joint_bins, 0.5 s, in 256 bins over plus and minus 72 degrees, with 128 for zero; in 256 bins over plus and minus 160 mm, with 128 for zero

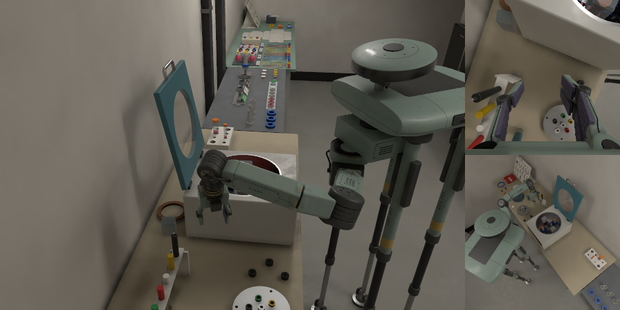R joints -56 106 77 90 59 97 58, 726 18 236, -7 -27 -96, -99 13 4, 67. Torso joints 597. Base. Camera 1007 921 1036, -31 -80 -52, -93 36 0

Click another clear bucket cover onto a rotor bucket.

156 120 133 100 130 123 136 143 128 128 128 128
